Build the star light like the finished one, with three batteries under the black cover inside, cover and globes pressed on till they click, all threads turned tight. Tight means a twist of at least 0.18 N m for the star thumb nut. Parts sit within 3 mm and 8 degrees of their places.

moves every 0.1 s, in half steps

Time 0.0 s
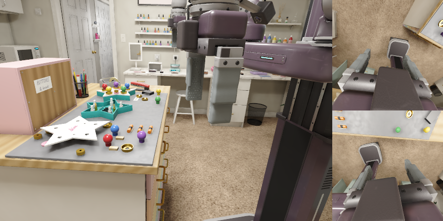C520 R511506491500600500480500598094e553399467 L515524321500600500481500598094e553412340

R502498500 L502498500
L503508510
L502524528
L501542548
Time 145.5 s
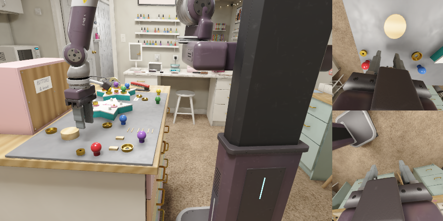C520 R625543513500600500512500599063e623420491 L431569399500600501522499598037e458448406

L521506409498410500500
L520506415500414500500
L517510427500426500500
L514510447498444500500
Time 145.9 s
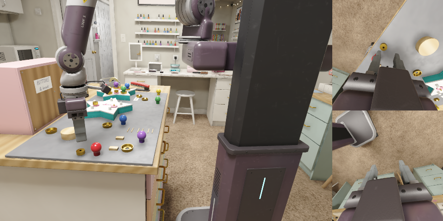C520 R625543512500600500512500599063e623420491 L436571379500600501453499588037e462451394

L508506473498470500500
hold
hold
hold
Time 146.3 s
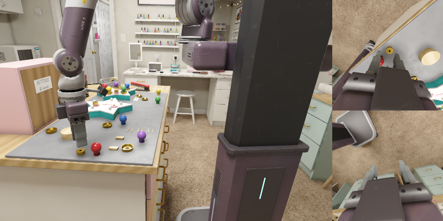C520 R625543513500600500512500599063e623420491 L437572376500600500442500581037e462452392

L502498500
hold
hold
L500498502
hold
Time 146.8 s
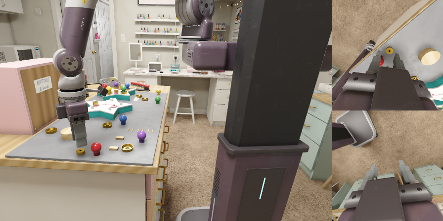C520 R625543513500600500512500599063e623420491 L437572376500600500442500582037e462452392

hold
hold
L498512504500502500500
L496528506500504500500
L496540506
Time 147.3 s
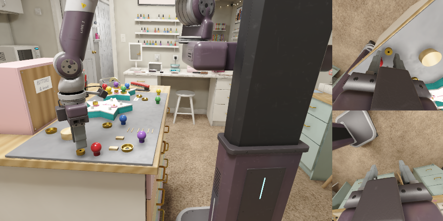C520 R625543513500600500512500599063e623420491 L436574376500600500443500582037e461455392

L498544502
L500532500
L502518500
L502506500
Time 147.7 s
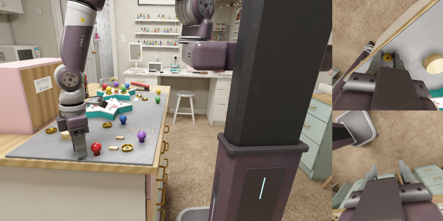C520 R625543513500600500512500599063e623420491 L435582377500600500444500583037e460462392

hold
hold
L502498502500500500479
hold
